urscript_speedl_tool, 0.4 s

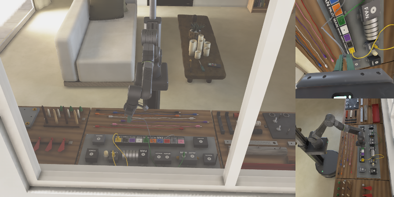R -108 1228 1322, -15 99 5, -30 0 -95, 11. Base. Camera 1422, 0 63 78, 100 0 0

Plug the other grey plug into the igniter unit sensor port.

speedl(in_tool([0.184, 0.091, -0.047, 0.01, 0.68, 0.20]), a=5)
rq_move(255)
set_base([0.000, 0.000, 0.000])
